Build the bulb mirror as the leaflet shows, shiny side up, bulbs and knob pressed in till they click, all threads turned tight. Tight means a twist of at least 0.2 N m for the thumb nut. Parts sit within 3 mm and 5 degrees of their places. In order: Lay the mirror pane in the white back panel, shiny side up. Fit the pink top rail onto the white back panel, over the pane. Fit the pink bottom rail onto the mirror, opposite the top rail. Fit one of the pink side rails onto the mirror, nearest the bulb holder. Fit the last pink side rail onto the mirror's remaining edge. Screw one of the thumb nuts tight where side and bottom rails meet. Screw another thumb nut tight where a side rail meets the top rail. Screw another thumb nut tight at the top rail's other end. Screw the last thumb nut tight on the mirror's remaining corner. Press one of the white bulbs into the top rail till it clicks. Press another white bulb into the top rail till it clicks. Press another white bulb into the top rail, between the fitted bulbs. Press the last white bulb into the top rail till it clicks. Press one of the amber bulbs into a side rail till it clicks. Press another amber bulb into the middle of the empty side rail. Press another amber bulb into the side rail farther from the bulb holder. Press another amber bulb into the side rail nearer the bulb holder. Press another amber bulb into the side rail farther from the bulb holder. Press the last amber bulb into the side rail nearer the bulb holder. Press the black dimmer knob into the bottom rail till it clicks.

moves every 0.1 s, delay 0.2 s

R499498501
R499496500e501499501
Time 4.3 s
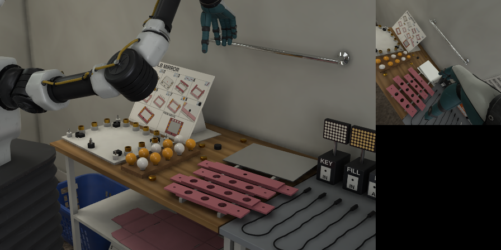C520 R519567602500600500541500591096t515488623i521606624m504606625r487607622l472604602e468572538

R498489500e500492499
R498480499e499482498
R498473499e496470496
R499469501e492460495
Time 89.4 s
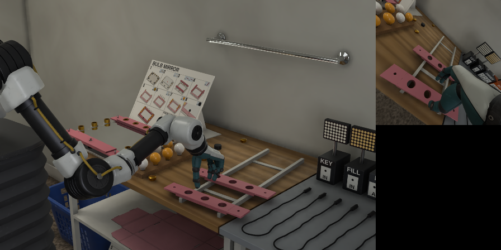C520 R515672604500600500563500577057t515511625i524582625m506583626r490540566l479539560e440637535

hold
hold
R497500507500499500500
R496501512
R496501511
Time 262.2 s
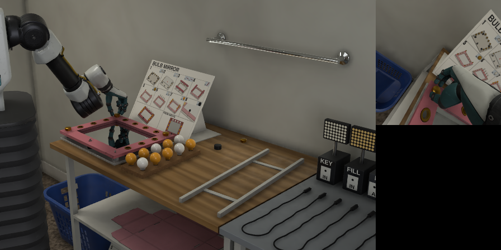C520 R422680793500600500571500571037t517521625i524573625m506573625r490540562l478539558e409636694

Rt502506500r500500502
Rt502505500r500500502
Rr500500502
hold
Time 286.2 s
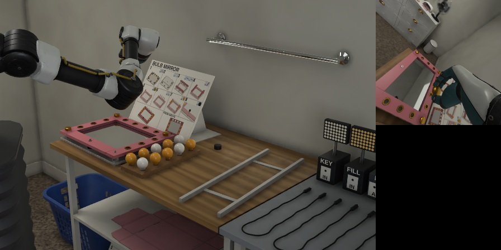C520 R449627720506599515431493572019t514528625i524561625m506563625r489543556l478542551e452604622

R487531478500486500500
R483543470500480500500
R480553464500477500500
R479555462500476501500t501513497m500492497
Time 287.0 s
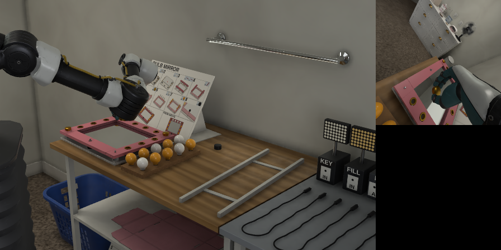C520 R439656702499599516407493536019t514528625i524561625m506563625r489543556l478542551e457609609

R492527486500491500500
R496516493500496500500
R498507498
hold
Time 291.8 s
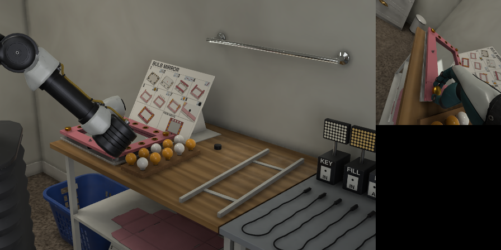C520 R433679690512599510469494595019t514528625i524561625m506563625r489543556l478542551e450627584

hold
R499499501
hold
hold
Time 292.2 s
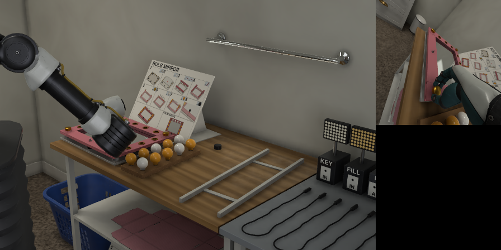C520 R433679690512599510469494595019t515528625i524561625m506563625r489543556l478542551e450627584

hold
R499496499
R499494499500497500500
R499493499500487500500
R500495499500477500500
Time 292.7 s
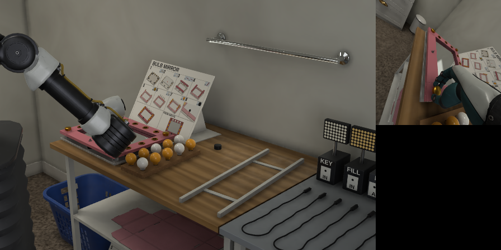C520 R433679690512599510469494595019t515528625i524561625m506563625r489543556l478542551e449627584

R501496499500470500500
R501497499500468501500t499511497i499497499
R501497500500466501500t499512497i499496499m500492497
R501497500500466501500t500513497
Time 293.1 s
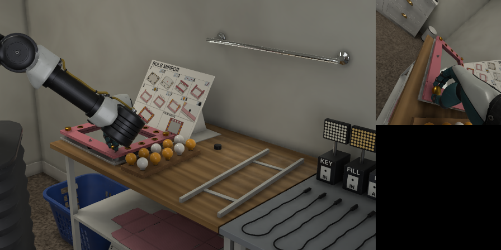C520 R433677690509599513445494583019t515528625i524561625m506563625r489543556l478542551e457619586

R500497500500466500500
R500496499500467500500
R499496499500470501500
R499497499500475501500
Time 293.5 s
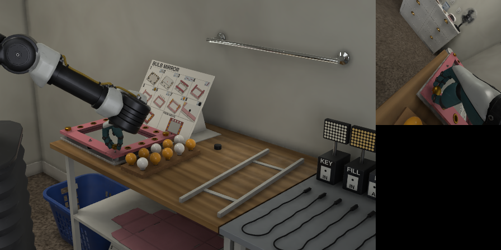C520 R434677690502599515414494550018t514528625i524561625m506563625r489543556l478542551e459614595

R499497500500482500500
R499498499500488500500t500510497i499498499
R500498499t500508498m500493497
Ri500498500
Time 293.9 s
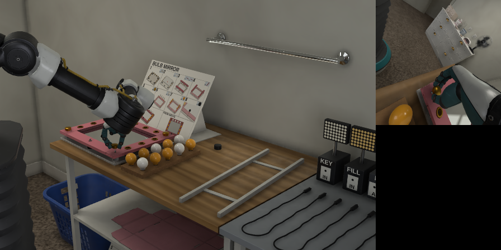C520 R434676690496599516402493517018t514528625i524561625m506563625r489543556l478542551e453617603

R499498499499500500500
R499498499i500498500
hold
hold
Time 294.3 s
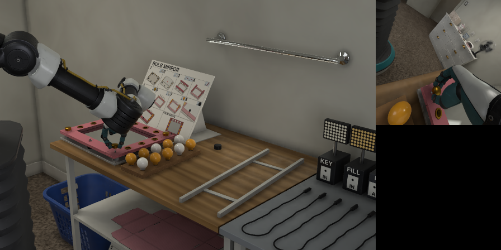C520 R434676690495599515401493512019t514528625i524561625m507563625r489543556l478542551e452617605

hold
hold
R500498499
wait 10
R499503499
R499507498
R500507498
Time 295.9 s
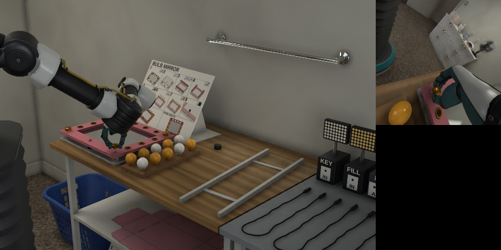C520 R434676690495599514401493512019t514528625i524561625m507563625r489543556l478542551e452617605

hold
R499500501
R497499501
R497500499
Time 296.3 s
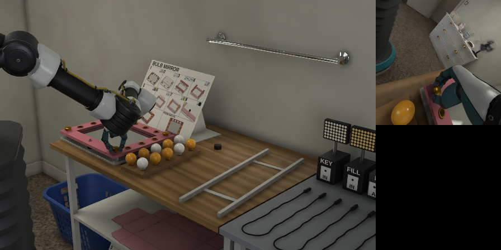C520 R434679689495599514401493512019t514528625i524561625m507563625r489543556l478542551e451619606

R498499497
R500500497t501509498
R501500499
hold
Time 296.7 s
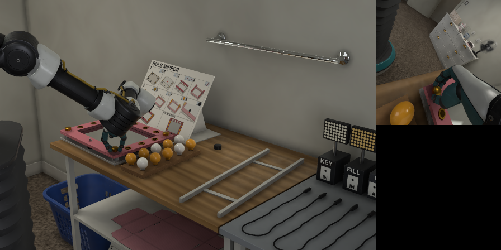C520 R434679689495599515401493512019t514528625i524561625m507562624r489543556l478542551e451619605

R500501500500503499500t501510498i499498499m499493498
R499501500500518499500t501512497i499497499
R498502499500534499500t501513496m499492497
R497502499500541500500t500512497i499496499
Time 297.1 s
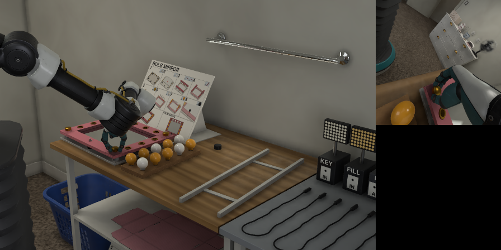C520 R434680690496599515401493515018t515528625i524561625m506562624r489543556l478542551e452618603

R497501499500540500500
R497501500501537500500
R497501500501536500500
R497501501501536501500
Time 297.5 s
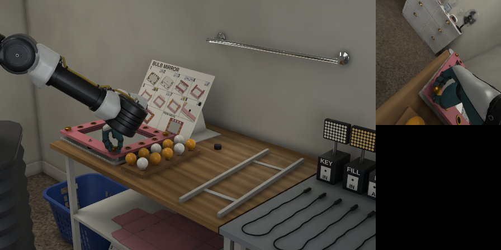C520 R434680689503599515419494558018t515529624i524561625m506563624r489543556l478542551e458616593

R497501501501537500500
R498499501501529500500
R498496501500516500500
R499496501
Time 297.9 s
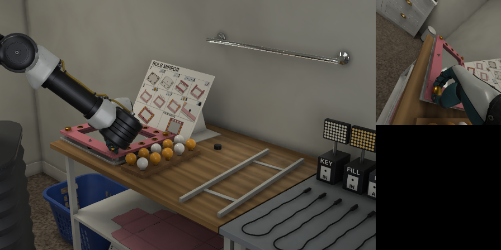C520 R433680690509599513456493590018t515528624i524561625m506562624r489543556l478542551e453623584

R499496501t499510498i500497499m500493498
Rt499508498i500498499m500494498
hold
hold
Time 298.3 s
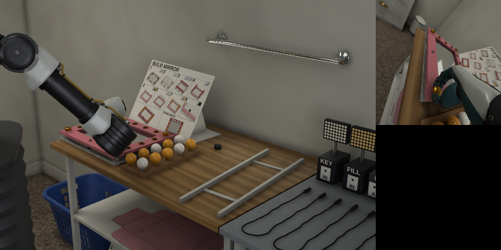C520 R433679690511599511469493595018t515528625i524561625m506563625r489543556l478542551e450626583

R499496500
R499494500500497499500
R500494499500488499500
R500495499500477500500
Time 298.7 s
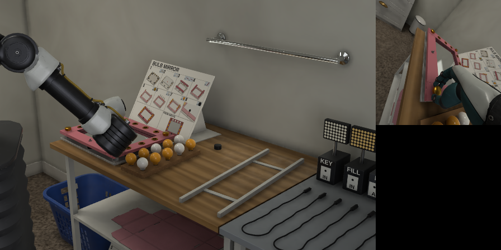C520 R433679690511599511469492595019t514528625i524561625m506563625r489543556l478542551e450626583

R501496499500470500500
R501497499500467500500t500511497i500497499m500493497
R501497499499467500500t500512497m500492497
R501497499499467500500i499496499
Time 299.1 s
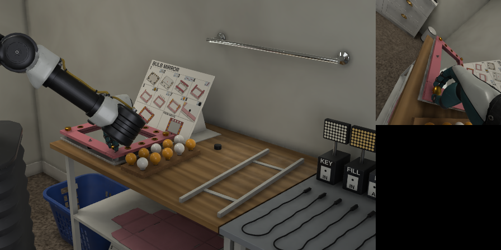C520 R433677690508599514445493583019t514528625i524561625m506563625r489543556l478542551e457618586

R500496500500466501500t500512497
R500496500500467501500
R499496499500470501500
R499497499500474501500
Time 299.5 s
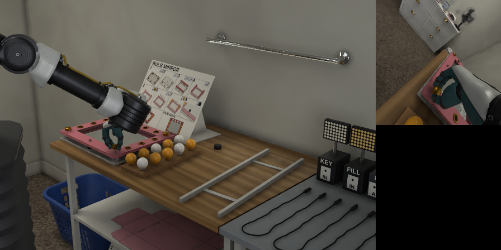C520 R434677690501599516411493546018t514528624i524560625m506563625r489543556l478542551e458614597

R500498499500481500500
R500498499499488500500
Rt499510498i500498500
R499498499500498500500t499508498m500493497
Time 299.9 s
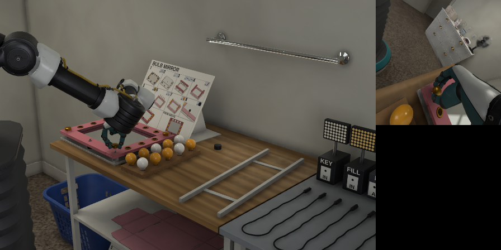C520 R434676690495599516402493517018t514528624i524560625m506563625r489543556l478542551e454616603

hold
hold
Rt500509498
hold
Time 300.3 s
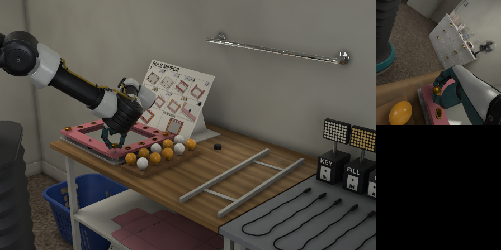C520 R434676689494599515401493512019t514528625i524560625m506562625r489543556l478542551e453617605

hold
R500503500498501499500
R500507500496501499500
R499506501
R499502501498500500500
R498500500
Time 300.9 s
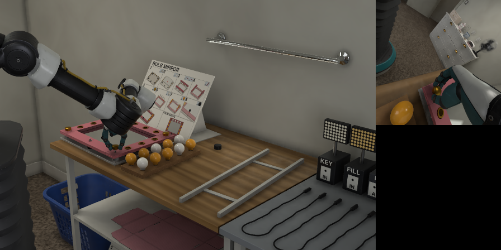C520 R434678689495599512401494513019t514528625i524560625m506562625r489543556l478542551e451619606

R497499499
R498500497
R500500496
R502500498
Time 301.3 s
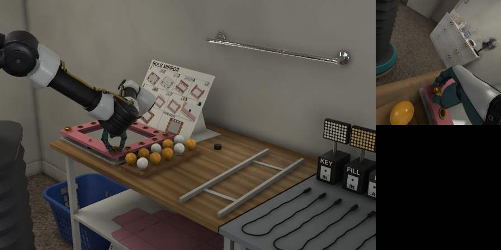C520 R434679690495599511401494513019t514528625i524560625m506562625r489543556l478542551e449620607

R502500500
R500500501
R499501500500503499500t501511497
R498502500500518499500t501512497i499497498m500493497
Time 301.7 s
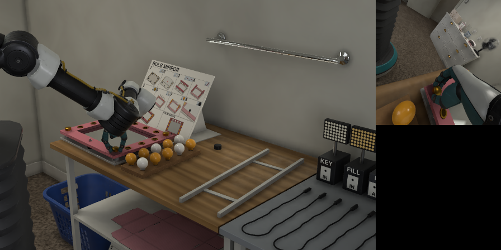C520 R434680689495599511401494513019t514528625i524560625m506562625r489543556l478542551e449620607

R497502500500535499500t501513496m500492497
R497501499500542500500t501513497
R497501499501541500500
R497501500501538500500
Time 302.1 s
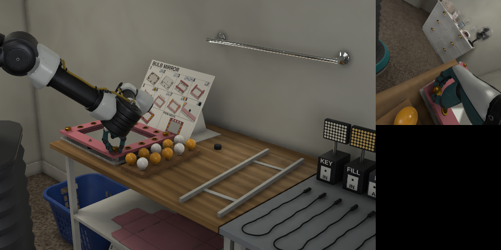C520 R434680690499599511407495535018t514528624i524560625m506562624r489543556l478542551e453618601

R496501500501537500500
R496501501501537500500
R496501502501537500500
R497499501500528500500
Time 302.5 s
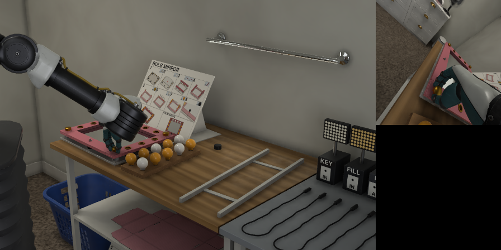C520 R434680690506599511442494581018t514528624i524560624m507562624r489543556l478542551e455620587

R498496501
R499495501
Rt500509498i500498500m499493498
Rt500508498
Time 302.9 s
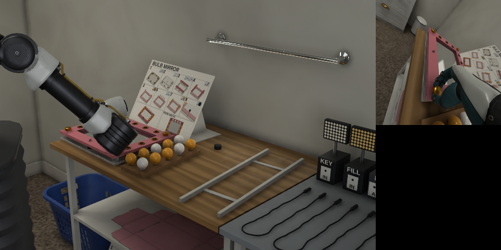C520 R433680690508599509469494595018t515528624i524560624m507562624r489543556l478542551e450626584

hold
hold
R499496499m500494497
R499494499500497500500
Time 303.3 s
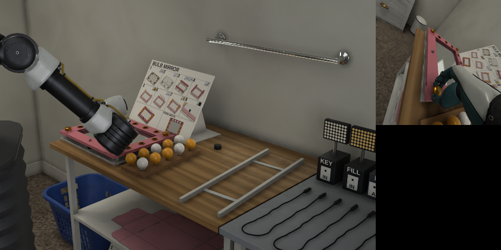C520 R433679690508599509469494595019t515528625i524561625m506562625r489543556l478542551e450626584

R500493499500488500500
R500495500500477500500
R501496499500470500500
R501497499500467500500t499511497m500493497
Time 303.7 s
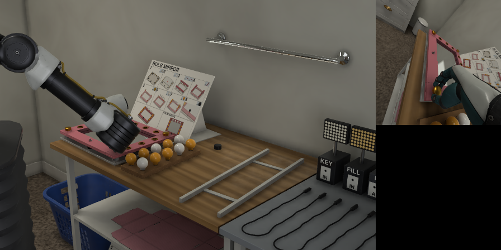C520 R433678690508599509463494593019t515528625i524561625m506562625r489543556l478542551e453623585

R501496499500467501500t499512497i499497499m500492497
R501497500500467501500t500513497i499496499
R500496500500466501500
R500497499500466501500t500512497
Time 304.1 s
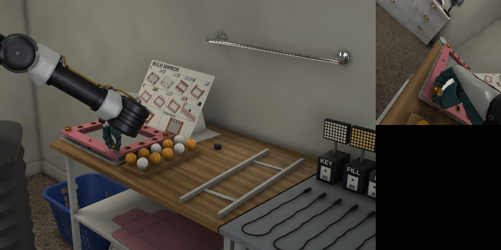C520 R434677689503599512424494565018t514528624i524560625m506563625r489543556l478542551e459613593

R499496499500470501500
R499497499500474500500
R500497499500482500500
R500498499499489500500
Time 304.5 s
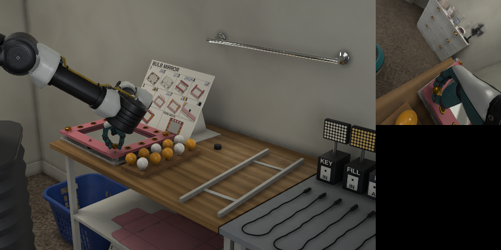C520 R434676689497599512404493527018t514528624i524560625m506563625r489543556l478542551e454617603

R499498499499495500500t500510497i499498499
Rt500508498i500499499m500493497
hold
hold
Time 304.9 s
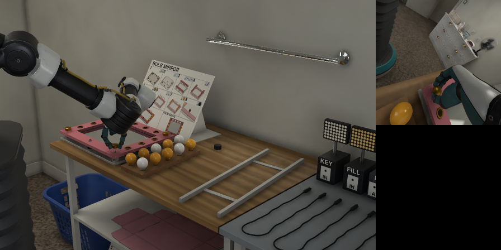C520 R434676689495599511401493513018t514528624i524560625m506563625r489543556l478542551e451618606

hold
hold
hold
R500503499500499499500
R501508499
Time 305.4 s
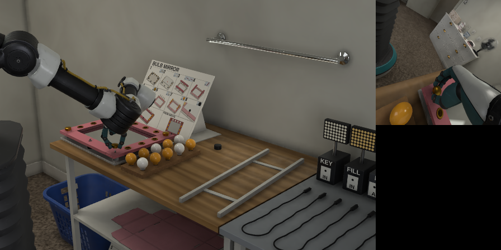C520 R434676689495599511401493513019t514528624i524561624m507563625r489543556l478542551e451618606

R500507500
R499502501
R498499499
R498500496
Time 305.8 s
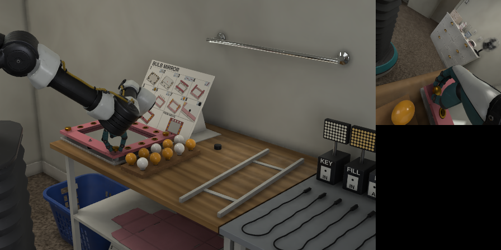C520 R434679689495599511401494512019t514528624i524561624m507563625r489543556l478542551e450619607

R500500496
R503500499
R502500502
R499500503
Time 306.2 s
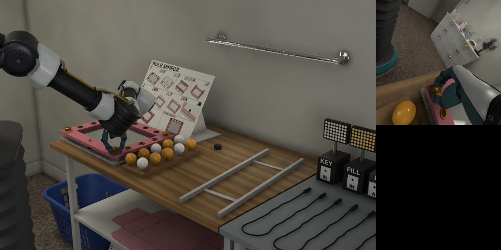C520 R434680689495599511401494512019t514528624i524561624m507562625r489543556l478542551e450620607

R497501501
R497501499500503500500t500511498i499498500
R497502498500518500500t500513497i499497500m499493498
R497502498500535500500t501514497m499493498
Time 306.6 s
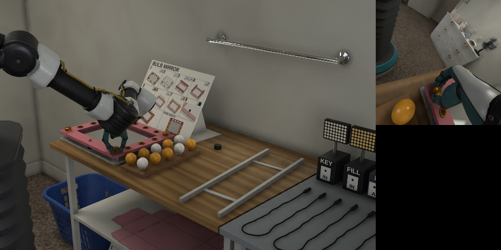C520 R435680690496599511401494513019t514527625i524560624m507562624r489543556l478542551e449620608

R496502498500542500500
R496501499500541500500
R496501499500538500500m500492497
R495499501501537501500t500512497i499496499m500492497
